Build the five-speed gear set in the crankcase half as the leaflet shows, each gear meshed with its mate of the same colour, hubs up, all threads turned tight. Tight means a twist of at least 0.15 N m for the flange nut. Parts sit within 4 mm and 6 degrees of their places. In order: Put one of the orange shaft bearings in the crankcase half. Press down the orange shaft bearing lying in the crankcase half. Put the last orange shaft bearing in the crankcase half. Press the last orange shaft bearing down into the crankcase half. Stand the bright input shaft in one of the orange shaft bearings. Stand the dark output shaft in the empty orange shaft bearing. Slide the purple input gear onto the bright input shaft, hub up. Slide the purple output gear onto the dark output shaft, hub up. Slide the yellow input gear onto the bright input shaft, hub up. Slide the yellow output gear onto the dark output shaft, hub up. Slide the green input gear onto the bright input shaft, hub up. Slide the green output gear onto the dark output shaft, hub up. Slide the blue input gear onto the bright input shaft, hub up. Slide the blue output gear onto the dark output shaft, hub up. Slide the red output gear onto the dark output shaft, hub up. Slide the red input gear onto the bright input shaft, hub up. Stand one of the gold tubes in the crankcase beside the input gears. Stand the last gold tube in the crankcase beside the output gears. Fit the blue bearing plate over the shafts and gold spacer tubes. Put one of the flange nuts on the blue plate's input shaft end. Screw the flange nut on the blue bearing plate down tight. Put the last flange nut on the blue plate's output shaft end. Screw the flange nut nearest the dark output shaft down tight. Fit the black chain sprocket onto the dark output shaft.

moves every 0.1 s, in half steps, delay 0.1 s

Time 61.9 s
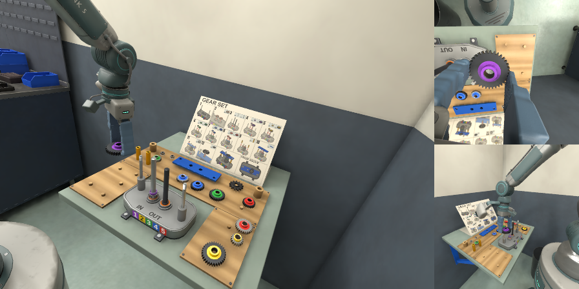C528 R440584388493599507431489572066e418463313

R595480477500538497500
R593488476500536497500
R592496477500536497500
R592502477500538497500
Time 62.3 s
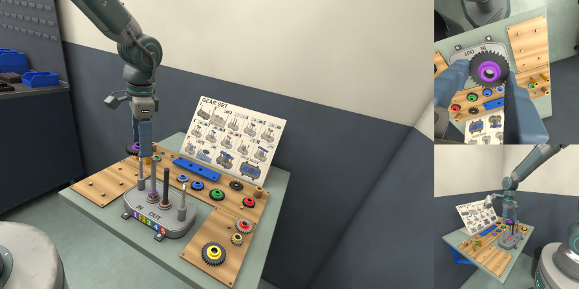C528 R459580384494599509452490587066e421463311

R589504477498536499500
R578504481500532497500
R559504485500524497500
R532502491500514497500
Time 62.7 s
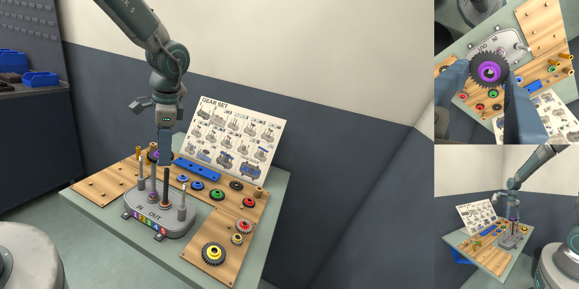C528 R477581380497599510475490596066e427464313

hold
hold
hold
hold
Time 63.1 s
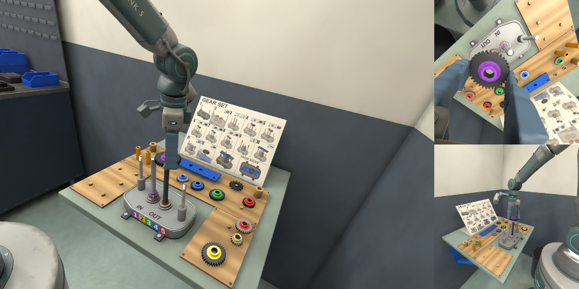C528 R481582379499599510481490598066e429464314

hold
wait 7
R497514497499500502500
R494532498
R495536496
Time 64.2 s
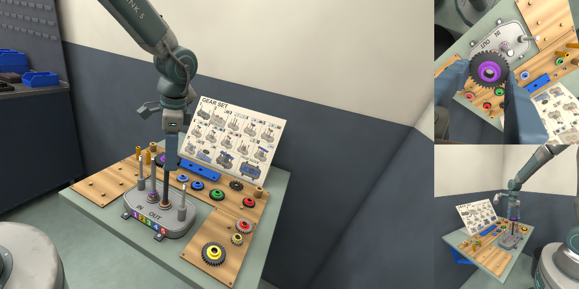C528 R481584379498600510481490598066e429465314

R497526497
R497526497500500500500
R497538497499500504500
R497552497497498516500
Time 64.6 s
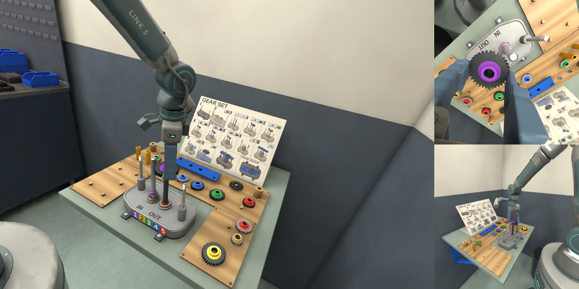C528 R481591378497599510481490598066e432466318

R497564497495496527500
R497570497494496532500
R494570498494498532500
R495566496494498524500
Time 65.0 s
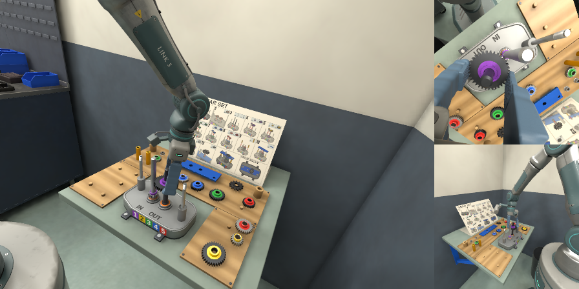C528 R480605378479598506481490598066e444472327

R495560496497498516500
R495546496
R497530497
R497518497
